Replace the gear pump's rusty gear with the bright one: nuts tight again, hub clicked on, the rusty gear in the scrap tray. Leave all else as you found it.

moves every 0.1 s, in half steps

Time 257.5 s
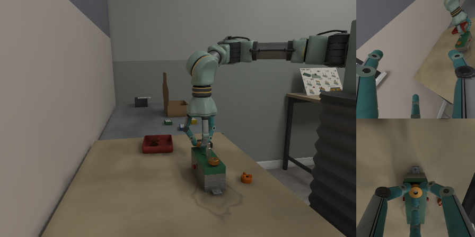C513 R516562427499600500590501456023t500481646i518508646m482509646e550489488 L567503304411511544545521587142t500582647i571459647m429459647e680531266

R507498501499648499500
R507496501500648500500
R506496500500650500500
R506496500500648500500t501517492m521489489
R506496500499646499500
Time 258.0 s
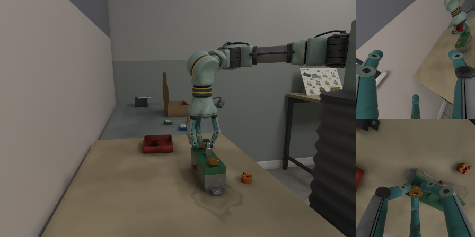C513 R516562427499600500510500400023t500482646i517509646m481509647e550495489 L568503304411511544545521587142t500582647i571459647m429459647e680531266

R506498500499630499500
R504498501499608499500
R503496500500570500500t501516492i480490489m522489488
R503496500500538500500
Rt501513494i483491491m518490490
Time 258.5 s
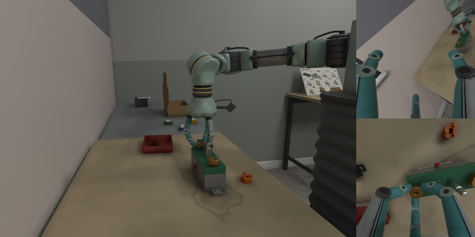C513 R516562427500600500445500417023t500482646i517510646m482510647e551499489 L568503303411511544545521587142t500582647i571459647m429459647e680531266

Rt501511494i484492492m516491491
Rt501513494i482491491m518490490
Rt501515492i480490489m520489488
Rt500508497i490495495m511494495
R503496500500498500500t500500501i500500501m500500501
R503496500500490500500t500498500i501501500m499501500
R503498500500478500500t500498500i502501500m498501500
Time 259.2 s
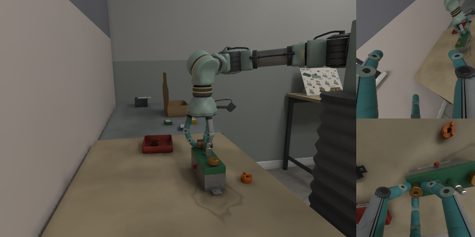C513 R516562427500600500445500416027t500480647i519511647m479511647e551499489 L568503303411511544545521587142t500582647i571459647m429459647e680531266

R501500501500448500500t500497499i503502499m498502499
R501498501500412500500t500494500i504503500m497503500
R503498503500380500500m497503500
R503498503500362500500m499501500e497468497
R503498503500354500500
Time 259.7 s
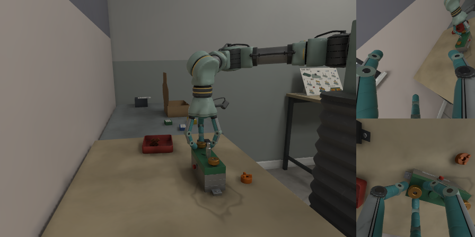C513 R517562427500600500510500400037t500474646i523513647m476514647e550496489 L568503303411511544545521587142t500582647i571459647m429459647e680531266

R501496501500352500500
R501496501500352500500
R501496501500352500500
R501498501500352500500
R503498503500352500500
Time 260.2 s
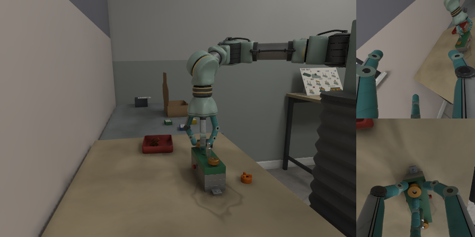C513 R517562427500600500590500456037t500474646i523513647m476514647e550490488 L568503303411511544545521587142t500582647i571459647m429459647e680531266

R503498503500352500500
R503498503500352500500
R501498501500352500500
R501498501500352500500
R501498501500352500500
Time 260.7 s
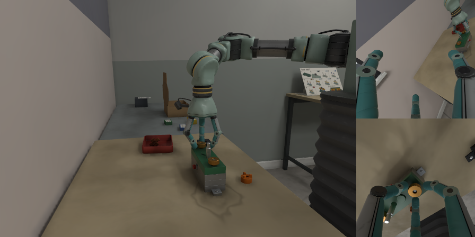C513 R516562427500600500585500553037t500474646i523513647m476513647e550485487 L568503303411511544545521587142t500582647i571459647m429459647e680531266

R501496501499352499500
R501496501499352499500
R503498503500352500500
R501498504499352501500
R503498503500350500500
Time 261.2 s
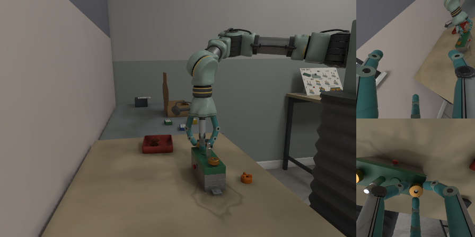C513 R517562427500600500499500600037t500474646i523513647m476513647e550482486 L568503303411511544545521587142t500582647i571459647m429459647e680531266

R501496501500350500500
R501496501500350500500
R501498501500352500500
R501498501500352500500
R503498503500352500500
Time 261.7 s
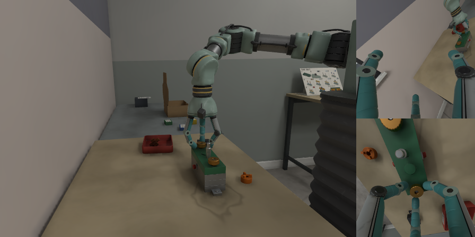C513 R516562427500600500414500551037t500474646i523513647m476513647e549478485 L568503303411511544545521587142t500582647i571459647m429459647e680531266

R503498503500352500500
R503498503499362499500
R501498501500380500500
R501498501500410500500
R501498501500446500500
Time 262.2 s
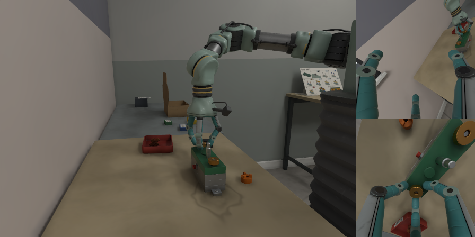C513 R516562427500600500405500470037t500474646i523513647m476513647e549476484 L568503303411511544545521587142t500582647i571459647m429459647e680531266

Rt500499500
hold
hold
hold
Rt500504500i497498500m504498500
R503498503500502500500t500505500i496497500m505497500
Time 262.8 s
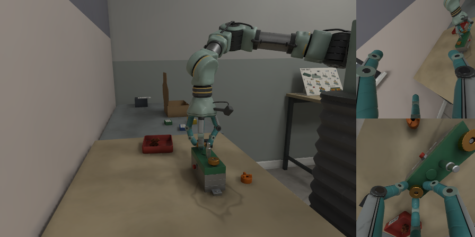C513 R516562427500600500407500464034t500475647i522513647m478513647e549476483 L568503303411511544545521587142t500582647i571459647m429459647e680531266

R503498503500504500500t500505500i496497500m505497500
Rt500505500i496497500m505497500
R503498503500504500500t500505500i496498500m501500499
R503498503500506500500t500505500i499500500m500500499
R503498503500518500500t500501500i498499499m503498499
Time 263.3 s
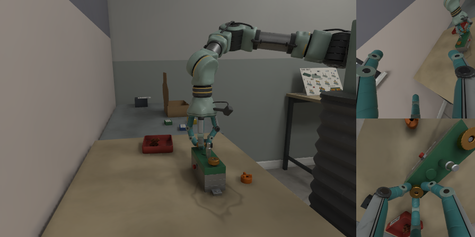C513 R517562427500600500406500466027t500481647i519511647m480512647e549476484 L568503303411511544545521587142t500582647i571459647m429459647e680531266

R501498501500534500500t500506497i490494495m512493495
R501498501500570500500t500512494i481490490m520488490
R501498501500604500500t500516491i476488486m524485486e499506499
R503498503500630500500m523486487
R503496503499642501500t500515492m522486487
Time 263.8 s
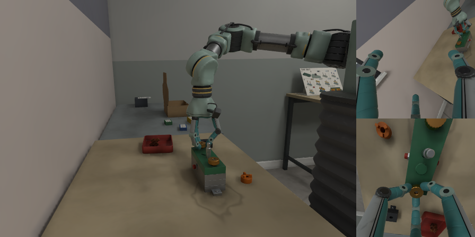C513 R516562427500600500403500524023t500483646i518509646m483511647e549477484 L568503303411511544545521587142t500582647i571459647m429459647e680531266

R503496503499648501500
R503496503500648500500
R503496503500648500500
R504496504500648500500
R504496504500648500500
